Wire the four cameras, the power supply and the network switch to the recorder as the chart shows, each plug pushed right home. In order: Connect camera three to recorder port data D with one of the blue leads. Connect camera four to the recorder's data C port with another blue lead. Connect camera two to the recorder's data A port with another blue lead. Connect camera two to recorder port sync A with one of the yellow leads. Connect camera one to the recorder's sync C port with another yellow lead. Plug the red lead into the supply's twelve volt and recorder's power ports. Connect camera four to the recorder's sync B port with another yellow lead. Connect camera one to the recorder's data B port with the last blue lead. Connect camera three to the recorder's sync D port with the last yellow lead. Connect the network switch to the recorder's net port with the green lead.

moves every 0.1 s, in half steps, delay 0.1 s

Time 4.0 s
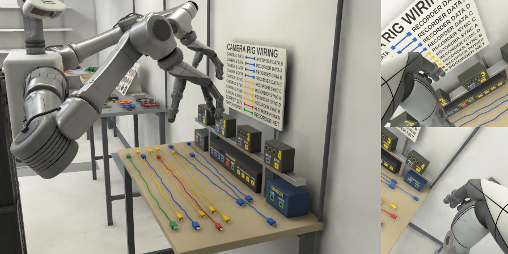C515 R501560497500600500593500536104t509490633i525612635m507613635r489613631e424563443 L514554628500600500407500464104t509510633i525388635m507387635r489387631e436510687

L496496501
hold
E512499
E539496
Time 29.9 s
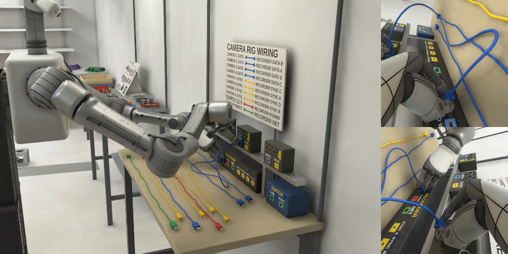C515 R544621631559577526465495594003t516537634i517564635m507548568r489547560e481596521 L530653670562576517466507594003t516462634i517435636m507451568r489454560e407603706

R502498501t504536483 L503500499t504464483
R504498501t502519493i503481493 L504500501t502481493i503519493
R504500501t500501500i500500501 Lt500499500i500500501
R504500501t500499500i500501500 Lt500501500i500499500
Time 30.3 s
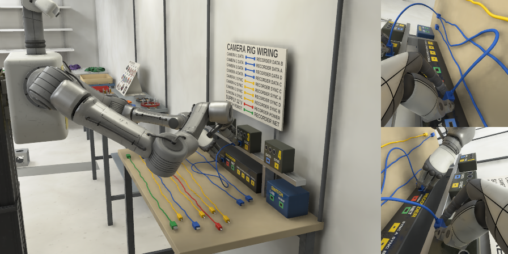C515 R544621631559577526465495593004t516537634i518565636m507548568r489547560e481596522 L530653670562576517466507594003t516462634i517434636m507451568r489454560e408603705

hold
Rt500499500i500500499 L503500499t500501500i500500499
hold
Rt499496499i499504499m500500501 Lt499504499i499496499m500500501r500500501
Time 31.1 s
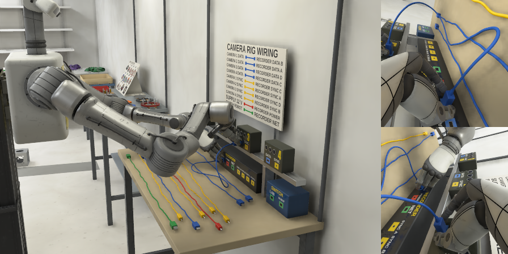C515 R545621632559577526465495594014t515529634i517573635m507547574r489544567e481596522 L531653670562576517466507594015t515471634i516427635m507453574r489457567e408603705

R486494497498504499500t500501500m500500506 L485484494502498501500i500502500m500502504r500500504
R471488491498510499500 L472470489504496501500
R456482487496514499500r500500501 L457454483504494501500m499500502r500500501
R443478482496518499500 L442438478504492501500m499499502r500500501
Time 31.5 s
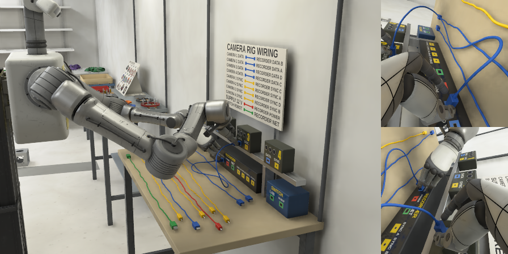C515 R540619630560577521471496596013t515530634i517572635m507547579r489544571e479598520 L526647668561577520464505593012t515470634i516429636m507455577r489457571e404604707

R433476480496522499500 L432428476506490502500
R435478475496528499500 L431428484506490502500m500499502
R447484471496530499500 L433438502506488502500
R464494467496532500500 L439456530504488501500
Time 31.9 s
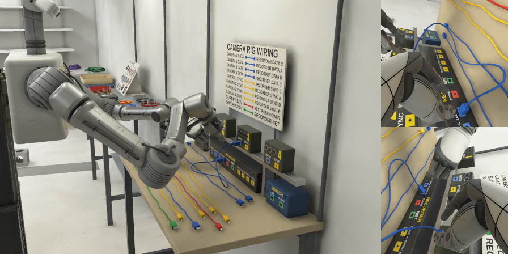C515 R529615625563577510486498599013t515530634i517571635m507547580r489544571e476603518 L514634665559576526458501591012t515470634i516429636m507454579r489457571e398606711

R481506460497534501500 L443474557501486503500m500499501
R496514455498538499500 L447486580501484503500
R504520452498540499500 L451494593500484500500
R506522451498540499500 L451500599500484500500
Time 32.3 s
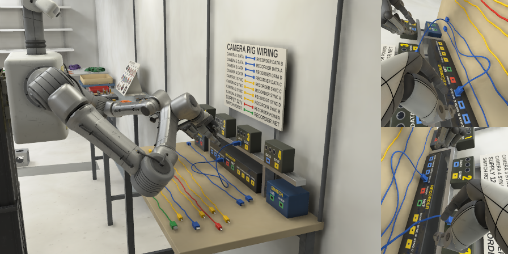C515 R526616616564577493512499599013t515530634i517571635m507547580r489544571e471610518 L502630679555577533449500586013t515470634i516429636m507453580r489457571e387604718

R509522450498538499500 L450500601500484500500
R509522448498538499500 L453498600502484501500
R511522449498540499500 L454498598502484501500
R511524449498540499500 L453498600500484500500e439478524
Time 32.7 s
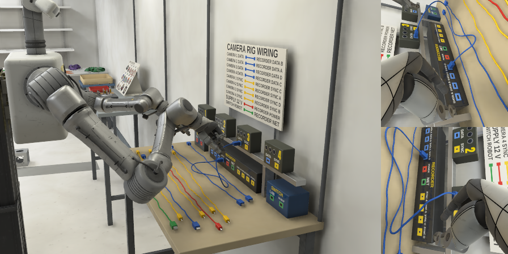C515 R528621605559577476538499592013t515530634i517571635m507547580r489544571e466615518 L492629700551576539439500580013t515470634i516429636m507453580r489457571e372600726

R511522449498540499500 L451500599500484500500e441478520
R511522449498540499500 L452498597502484501500e445472520
R511522449498540499500 L454498598502484501500e449472517
R516526453498538499500 L461504594500484500500
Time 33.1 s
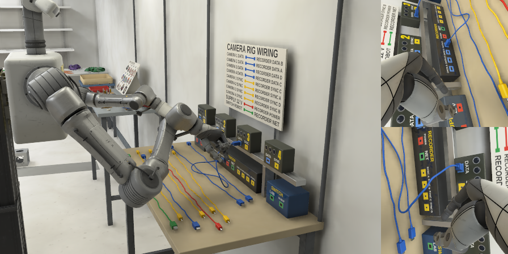C515 R530626594550577460563499578013t515530634i517571635m507547580r489544571e462620519 L482630721546577544431500572013t515470634i516429636m507453580r489457571e358594731

R522532459498536499500 L476510585500486500500
R534540472497532501500 L498522572502486501500
R545548483499528502500 L521538557502488501500
R555554496500526500500 L540548546502490501500
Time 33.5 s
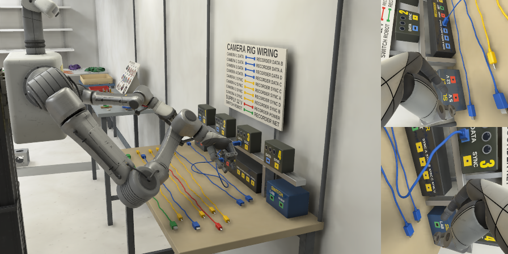C515 R537634586537577448581500558013t515530634i517571635m507547580r489544571e460622524 L480635740541577549423500564013t515470634i516429636m507453580r489457571e354592732

R561558502498524499500 L554554538500490500500
R560556506499520497500 L557554531501490498500
R552550505501516498500 L550548526503492499500
R540538503501512498500 L538534517503494499500
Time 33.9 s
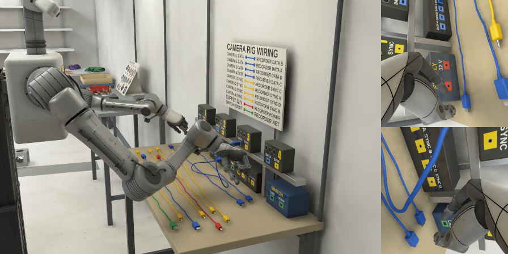C515 R548645587529576442589501545013t515530634i517571635m507547580r489544571e462621532 L489645748538577551420500559013t515470634i516429636m507453580r489457571e363597729

R527524502503508499500 L526522510
R513514499502504501500 L514512503
R505506498500502500500
hold
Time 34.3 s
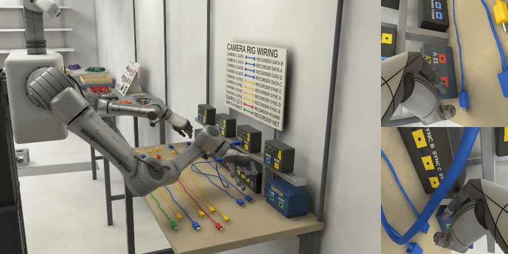C515 R553650587525577441592501540013t515530634i517571635m507547580r489544571e463619538 L494650751537577552418500558013t515470634i516429636m507453580r489457571e370600726

R498498499 L500498496
hold
L503502499500498500500t500503500i500497500
L503512503t499506500i500494500
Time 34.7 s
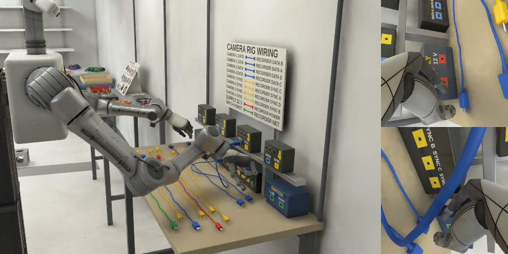C515 R553650587526577441592500540013t515530634i517571635m507547580r489544571e463619538 L495650751537577553418500557014t515470634i516428636m507453580r489457571e371601726

L503522508
L503530508502498501500
L503530503
L499528497
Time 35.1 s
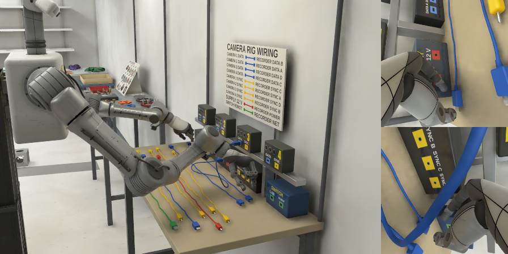C515 R553650587526577441592500540013t515530634i517571635m507547580r489544571e463619538 L496657753536577553417500556022t514476634i517423636m507453580r489457571e373603724

L489518496
L479508492
L476496489
L480484490
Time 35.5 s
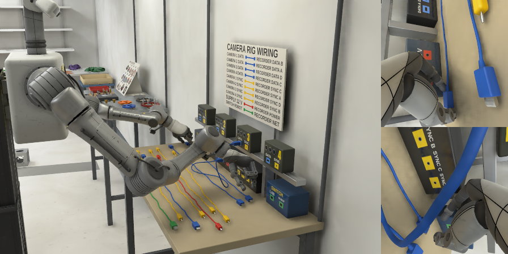C515 R553650587526577441592500540013t515530634i517571635m507547580r489544571e463619538 L493659752536576553417500556022t514476634i517423636m507453580r489457571e370604723

L488478493500496500500t501495500i500504500
L496474494500490500500t501494500i500505500
L502478494500480500500i500505500
L505484493500470500500t501490498i501509498m500500499r500500499
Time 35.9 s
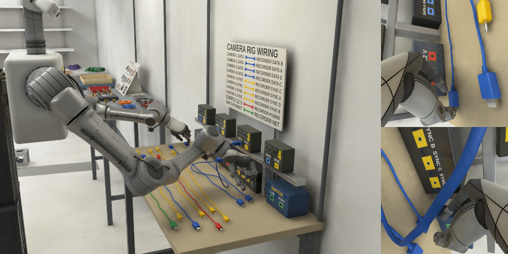C515 R553650587526577441592500540013t515530634i517571635m507547580r489544571e463619538 L491655751533576555415500552015t515471635i517426636m507453580r489457571e368605723

L503488493500464500500t500499500i499502500m500501500r499500500
L503490493502462501500i499500500r500500501
L502490494502462501500m500500501r500500501
L504490495503462499500i500499500
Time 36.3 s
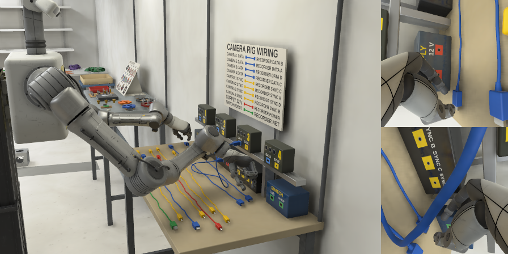C515 R553650587526577441592500540013t515530634i517571635m507547580r489544571e463619538 L492653750516577562404500526011t515469634i516430635m507453580r489457572e374616713

L504490495503462499500
L505492493502462501500
L505490493502464501500
L505490493502464501500
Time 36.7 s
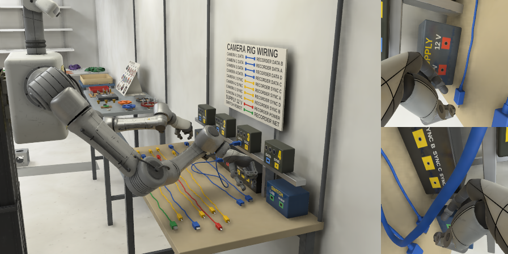C515 R553650587526577441592500540013t515530634i517571635m507547580r489544571e463619538 L492652750502577564400500503012t515469634i517429635m507453581r489457572e379620706

L504490495502464501500
L504490495502462501500
L503492497502466501500
L503492497502474501500
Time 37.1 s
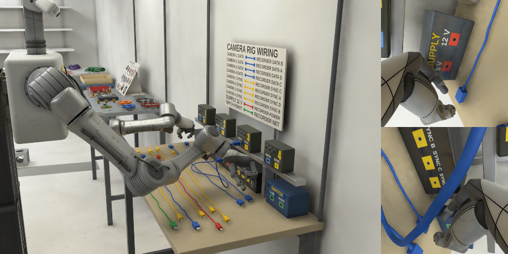C515 R553650587526577441592500540013t515530634i517571635m507547580r489544571e463619538 L492651750485577562403500477012t515469634i517429635m507453581r489457572e389622699

L501494496502484501500
L499496497502492501500
hold
hold
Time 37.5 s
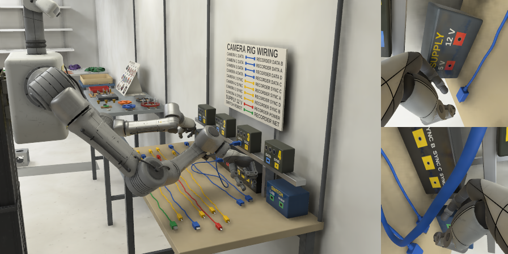C515 R553650587526577441592500540013t515530634i517571635m507547580r489544571e463619538 L492650749478576561406500467012t515469634i517429635m507453581r489457572e394621696

hold
R500508500499504502500 L504504501501500496500
R504520501500510506500 L509514504502500494500
R503528503500512506500 L510524506503500493500
R502530501498510506500 L509528505501498492500
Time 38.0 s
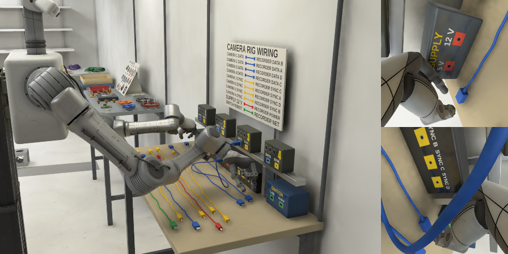C515 R553652587522577440593502537013t515530634i517571635m507547580r489544571e464619540 L493652750480576561406502467012t515469634i517429635m507453581r489457572e394621696

R500528500499506504500 L503528503
R498520499 L500524500
R496514499 L499518497
R496510499 L499510497
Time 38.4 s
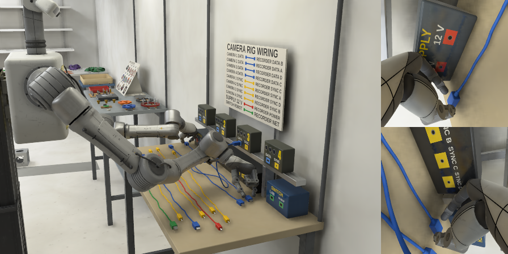C515 R553658588517577438595505532013t515530634i517571635m507547580r489544571e464619544 L495658751482577562406505466012t515469634i517430635m507453581r489457572e394622694

L499504497i499498500
hold
hold
R499498497t500501500i499499500 Lt500497500i500501500
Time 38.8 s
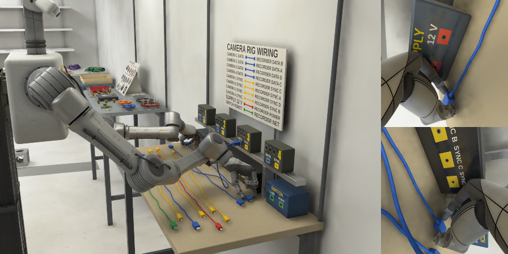C515 R553659588517577438594505532013t515530634i517571635m507547580r489544571e463619544 L495659751482577562406505466012t515469634i516429635m507453581r489457572e394623694

Rt501504500i500496500 Lt501494500i500504500
Ri500495500
Rt500504500i500495500 Lt501495500i501504500
Rt500503500i500495500 Li501505500
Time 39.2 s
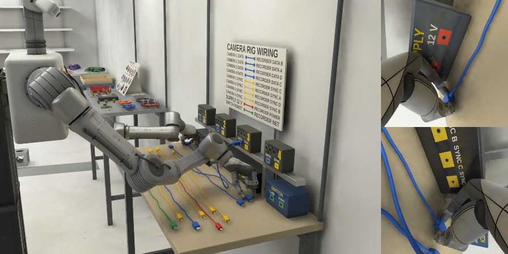C515 R553659588517577438594505532007t516534634i517567636m507547580r489544571e463619544 L495659751482577562406505466006t516465635i516432635m507453581r489457572e395623694

Rt501503500i501495500 L498498499t501492498i501507498m500500499r500500499
Rt500506498i501492497 Lt502478492i503520492m500500497r500500497
Rt502520493i504479492m500500497r500500497 Lt503473489i504525489m500500496
Rt504533485i506468484 Lt502481493i503517494r500500497
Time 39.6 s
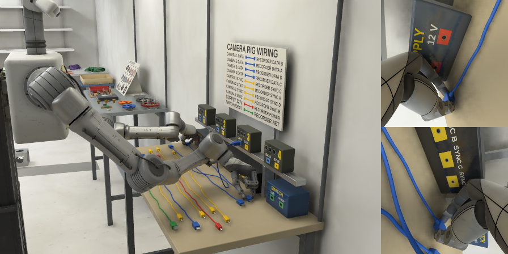C515 R553659588517577438594505532005t516534634i517564635m507547580r489544571e463619544 L495659751482577562406505466003t516463634i517434635m507453579r489457570e395623694

Rt504536483i506467482m500500496r500500497 Lt501484494i502515495m500500497r500500497
Rt504535484i506466482m500500497r500500497 Lt501484494m500500497r500500497
Rt504535484m500500497r500500497 Lt501484494m500500497r500500497
Rt504535484m500500497r500500497 Lt501484494m500500497r500499497
